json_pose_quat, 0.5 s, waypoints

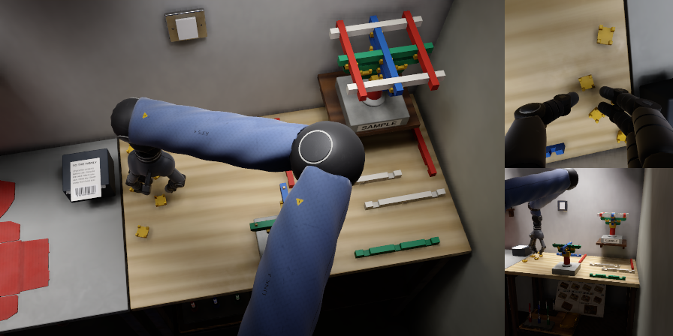R 693 153 59, 0 5 -100, -19 98 5, 34, tips 0 -29 176, 15 27 178, -15 28 178. Base. Camera 169 -286 1343, 44 15 -88, 30 -95 -1
{"arm": {"position": [0.693, 0.153, 0.059], "rotation": [0.001, -0.094, 0.995, 0.026], "gripper": 0.034, "thumb": [0.000, -0.029, 0.176], "index": [0.015, 0.027, 0.178], "middle": [-0.015, 0.028, 0.178]}, "base": [0.000, 0.000, 0.000]}

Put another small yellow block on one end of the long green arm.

{"arm": {"position": [0.692, 0.153, 0.026]}}
